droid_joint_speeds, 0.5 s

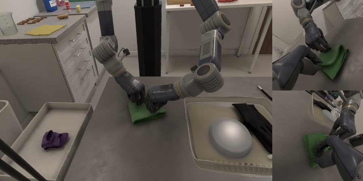R joints -9 24 -4 79 31 -79 -52, 501 -22 787, 0 0 -100, 42 91 0, 8, tips 15 35 124, 23 58 125, 6 58 125, -10 40 66, -21 39 59. L joints 15 58 -59 31 105 -80 -102, 568 50 808, -1 -32 -95, 19 93 -31, 0, tips 14 -38 125, 24 -49 125, 6 -47 126, -10 -43 56, -22 -42 51. Torso joints 570. Base. Camera 1062 78 1267, -79 -14 -60, -11 99 -8

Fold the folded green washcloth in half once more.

[0.00, 0.00, 0.00, 0.00, 0.00, 0.00, 0.00, 0.97, -0.001, -0.006, 0.003, 0.000, 0.001, 0.002, 0.001, -0.001, 0.001, 0.000, 0.001, -0.009, 0.001, 0.000, -0.006, 0.00, 0.00, 0.00, 0.01, 0.00, 0.00, 0.00, 1.00, 0.000, 0.000, 0.000, 0.000, 0.000, 0.000, 0.000, 0.000, 0.000, 0.000, 0.000, 0.000, 0.000, 0.000, 0.000, 0.000, 0.000, 0.000, 0.000]
